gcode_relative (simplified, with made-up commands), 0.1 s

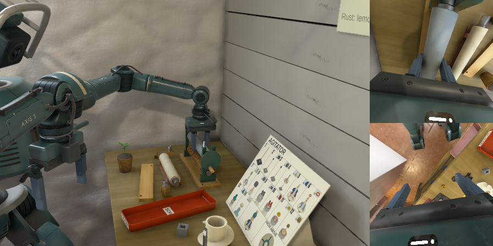R 283 -57 276, 0 0 -100, 0 100 0, 110. L 308 647 110, 0 0 -100, -77 -64 0, 39. Base. Camera 809 -575 675, -40 86 -33, 91 42 1

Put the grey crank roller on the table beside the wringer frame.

T2 G91 G1 X0.0 Y-0.5 Z18.3 A0.0 B0.0 C0.0 S29.7
